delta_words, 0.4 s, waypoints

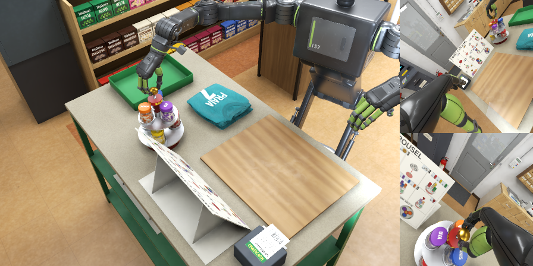R -219 868 1051, 0 100 0, -75 0 -66, 24, tips 15 26 124, 23 65 125, 7 66 125, -10 42 56, -22 41 51. L 439 753 748, 1 100 0, 97 -1 23, 96, tips 15 12 123, 21 -106 124, 4 -106 125, -13 -107 122, -28 -104 102. Base. Camera 1955, -4 73 69, 100 6 0

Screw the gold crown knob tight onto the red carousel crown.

R down 9 near 1 tipaway 0 close 15t501513497i499494498m500494498r500500500l501499501 L right 0 tipaway 0 B500500500
